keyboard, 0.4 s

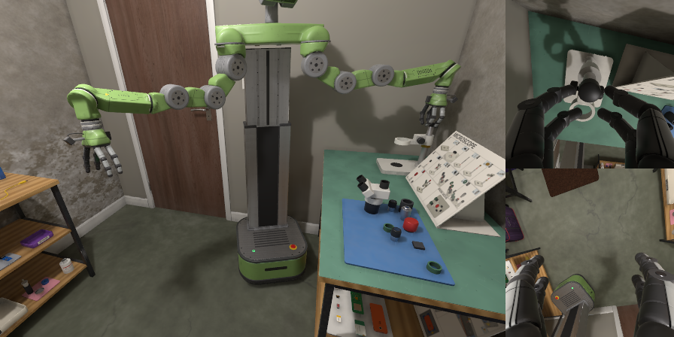R -560 351 781, 4 99 -14, -87 10 49, 126, tips 18 -74 147, 18 74 147, -18 74 147, -18 -74 147. L 897 322 1194, -7 100 1, -11 0 -99, 42, tips 19 28 147, 18 -30 147, -18 -19 144, -18 20 145. Base. Camera 1348, -1 42 91, 100 3 0

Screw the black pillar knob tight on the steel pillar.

L> d6 s12 q48 z2 index 0 1 0 middle 0 -3 1 ring 0 3 1
